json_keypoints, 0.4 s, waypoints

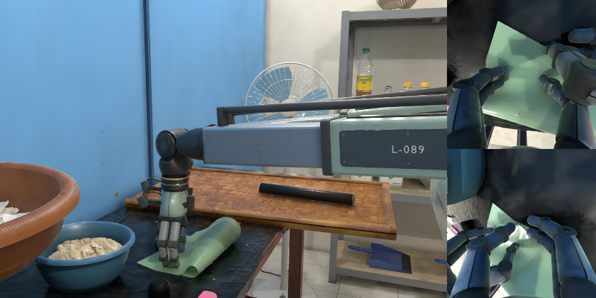R 731 -22 23, 0 53 -85, 31 -81 -50, 18, tips 0 -19 146, 12 18 146, -12 15 146. L 671 24 17, 0 1 -100, 18 -98 -1, 58, tips 0 38 145, 12 -36 147, -12 -38 147. Camera 256 807 415, 35 -92 -18, -93 -36 0
{"right": {"points": [731.0, -85.9, 125.1, 725.3, -7.1, 32.8, 737.0, -37.8, 13.7], "thumb": [0.0, -18.8, 145.5], "index": [11.5, 17.7, 146.2], "middle": [-11.5, 14.9, 145.6]}, "left": {"points": [670.7, 22.1, 136.9, 677.5, -14.9, 16.4, 663.6, 62.0, 17.4], "thumb": [0.0, 38.2, 145.4], "index": [11.5, -36.5, 146.6], "middle": [-11.5, -37.6, 146.5]}}

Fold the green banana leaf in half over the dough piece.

{"right": {"points": [731.2, -87.4, 120.7, 723.7, -4.0, 31.2, 738.9, -44.1, 6.3], "thumb": [0.0, -18.9, 145.9], "index": [11.5, 17.8, 146.2], "middle": [-11.5, 38.1, 150.6]}, "left": {"points": [672.6, 10.9, 140.8, 677.6, -17.8, 17.3, 663.5, 62.8, 25.4], "thumb": [0.0, 39.9, 145.3], "index": [11.5, -40.5, 146.3], "middle": [-11.5, -37.4, 147.6]}}
